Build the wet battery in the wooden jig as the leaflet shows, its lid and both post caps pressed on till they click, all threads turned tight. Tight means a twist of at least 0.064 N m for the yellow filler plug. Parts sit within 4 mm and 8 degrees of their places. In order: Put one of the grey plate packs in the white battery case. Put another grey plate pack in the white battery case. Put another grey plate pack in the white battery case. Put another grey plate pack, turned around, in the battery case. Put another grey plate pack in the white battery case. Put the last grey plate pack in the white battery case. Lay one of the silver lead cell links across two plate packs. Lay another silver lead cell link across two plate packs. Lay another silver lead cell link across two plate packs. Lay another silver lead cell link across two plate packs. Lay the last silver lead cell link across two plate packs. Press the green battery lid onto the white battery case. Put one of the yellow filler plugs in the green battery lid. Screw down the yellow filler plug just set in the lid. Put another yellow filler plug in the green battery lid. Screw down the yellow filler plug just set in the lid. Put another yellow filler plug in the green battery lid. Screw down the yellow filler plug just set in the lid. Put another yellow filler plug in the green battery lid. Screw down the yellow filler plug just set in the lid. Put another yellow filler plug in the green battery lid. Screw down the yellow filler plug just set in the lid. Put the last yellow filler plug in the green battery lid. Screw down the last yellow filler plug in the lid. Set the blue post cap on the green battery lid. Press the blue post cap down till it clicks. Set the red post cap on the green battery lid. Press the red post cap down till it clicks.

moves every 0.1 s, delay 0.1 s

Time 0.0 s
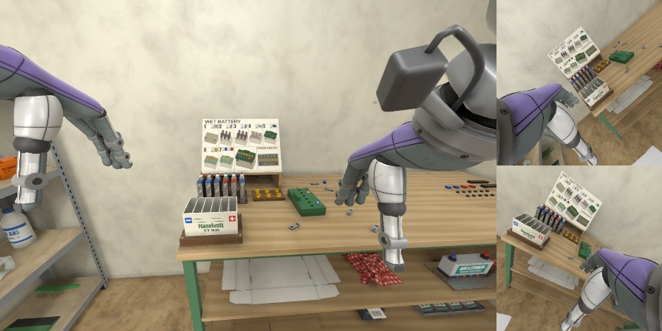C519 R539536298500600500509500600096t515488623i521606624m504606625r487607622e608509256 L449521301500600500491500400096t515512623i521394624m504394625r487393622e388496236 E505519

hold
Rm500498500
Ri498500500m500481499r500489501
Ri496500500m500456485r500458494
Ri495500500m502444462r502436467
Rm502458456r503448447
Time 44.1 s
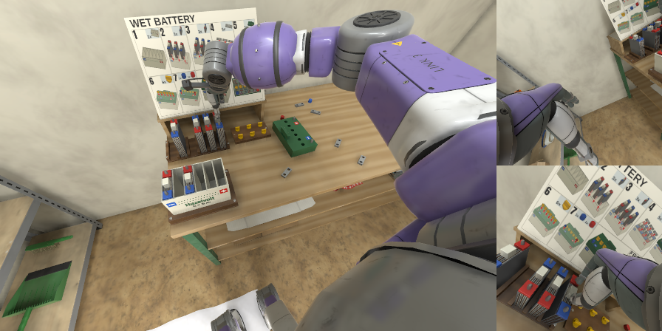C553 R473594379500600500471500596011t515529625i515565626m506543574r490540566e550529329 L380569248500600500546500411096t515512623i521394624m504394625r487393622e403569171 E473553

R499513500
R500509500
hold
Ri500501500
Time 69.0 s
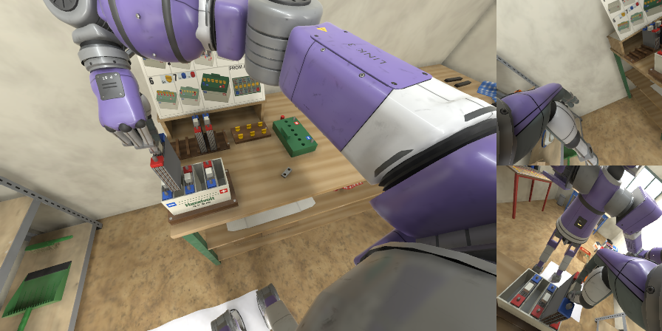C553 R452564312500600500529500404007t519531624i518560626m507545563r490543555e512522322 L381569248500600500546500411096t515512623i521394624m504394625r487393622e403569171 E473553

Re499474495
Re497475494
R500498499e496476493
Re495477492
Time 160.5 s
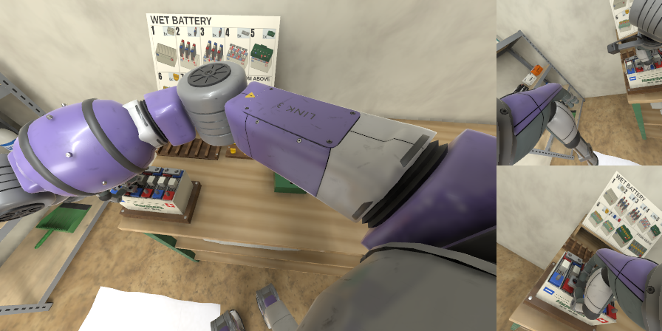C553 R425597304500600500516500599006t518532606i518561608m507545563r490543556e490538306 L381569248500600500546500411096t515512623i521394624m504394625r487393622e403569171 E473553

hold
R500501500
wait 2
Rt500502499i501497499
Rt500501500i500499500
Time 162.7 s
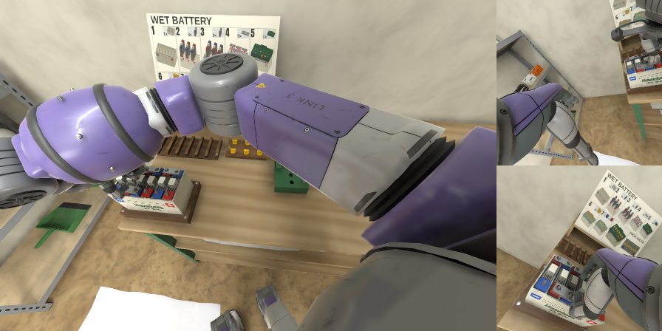C553 R431591306500600500520500598016t517525606i517568607m507543574r490540566e495536311 L381569248500600500546500411096t515512623i521394624m504394625r487393622e403569171 E473553

R534503517500504499500e526486520
R542506521500505500500e532478522
R546508522500505500500e537484521
R549509523500505499500
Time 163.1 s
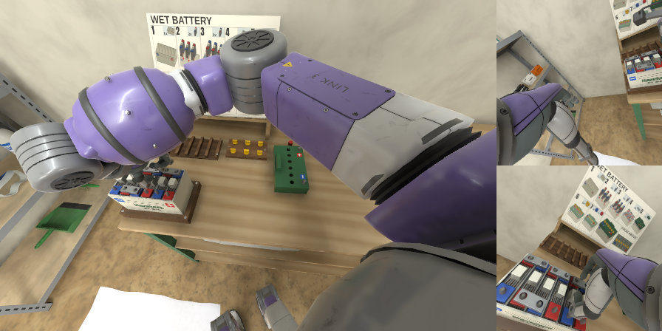C553 R446592313499600500526500597016t517525606i517568607m507543574r490540566e506530319 L381569248500600500546500411096t515512623i521394624m504394625r487393622e403569171 E473553

R549509524499506499500
R550510524499506499500
R550510524500505500500
R550510524500505500500
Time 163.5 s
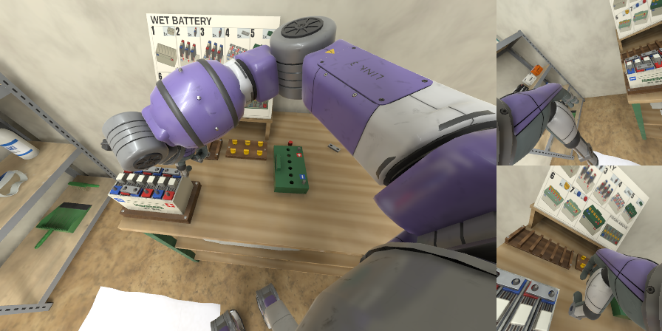C553 R467596324500600500534500594016t517525606i517568607m507543574r490540566e526531327 L381569248500600500546500411096t515512623i521394624m504394625r487393622e403569171 E473553

R549509524500506499500
R550510525500506499500e549500502
R549510524500505500500e548498499
R550510524500505500500e549499495
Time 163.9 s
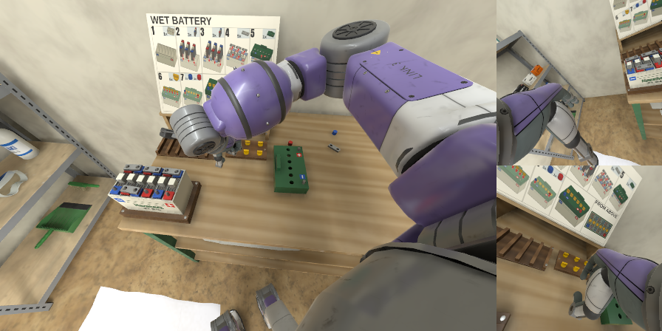C553 R488600334500600500541500591016t517525606i517568607m507543574r490540566e547532329 L381569248500600500546500411096t515512623i521394624m504394625r487393622e403569171 E473553

R550509524501506500500e548500492
R550509524501506500500e546501488
R549510523500505499500e543499487
R549510524500505499500
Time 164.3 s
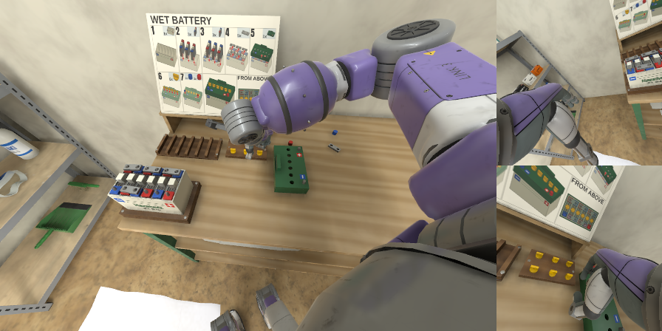C553 R509605344499600500548500588016t517525606i517568607m507543574r490540566e568532326 L381569248500600500546500411096t515512623i521394624m504394625r487393622e403569171 E473553

R550510524500506500500
R551509524500506500500
R550510524500505500500
R549510524500505500500e527499482
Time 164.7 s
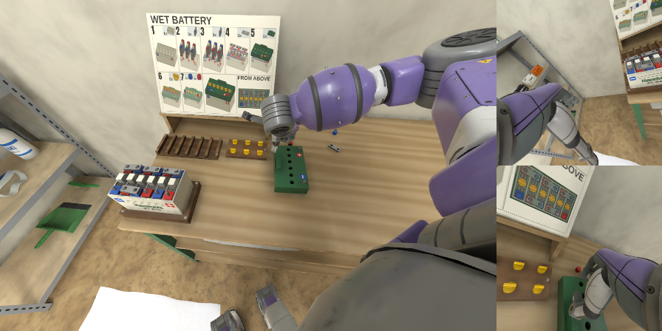C553 R531609354500600500555501583016t517525606i517568607m507543574r490540566e585532318 L381568248500600500546500411096t515512623i521394624m504394625r487393622e403569171 E473553

R550509525501506500500e523498483
R550509525501506500500e520500484
R550510524500506500500e517501485
R550510523500505500500e513502488
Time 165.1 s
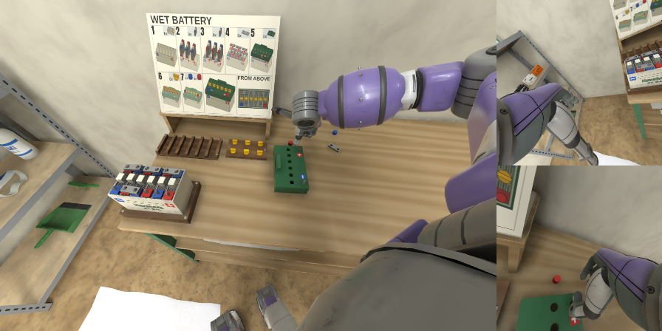C553 R552613364500600500562500579016t517525606i517568607m507543574r490540566e596532310 L381568248500600500546500411096t515512623i521394624m504394625r487393622e403569171 E473553

R549510523501505499500
R549512523501505499500
R542512521501505500500
R535515517500504500500
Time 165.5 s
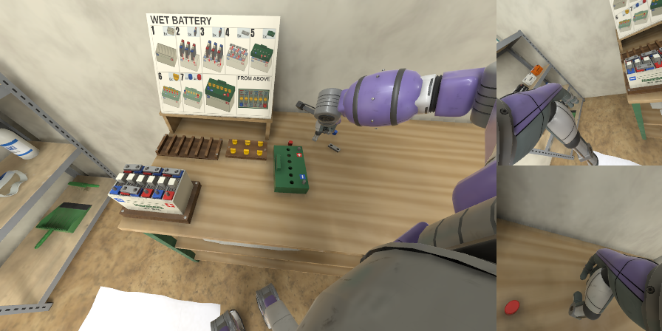C553 R573618374500600500568500574016t517525606i517568607m507543574r490540566e600533306 L381569248500600500546500411096t515512623i521394624m504394625r487393622e403569171 E473553

R523514511500503500500
R512511506
R504508502
R500504501
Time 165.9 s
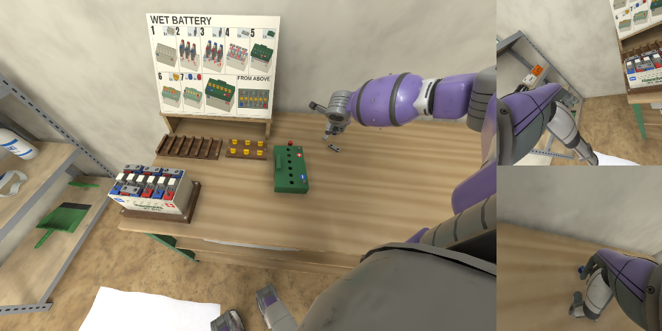C553 R585623379500600499571500570016t517525606i517568607m507543574r490540566e600535307 L381569248500600500546500411096t515512623i521394624m504394625r487393622e403569171 E473553

hold
hold
hold
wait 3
R501500497
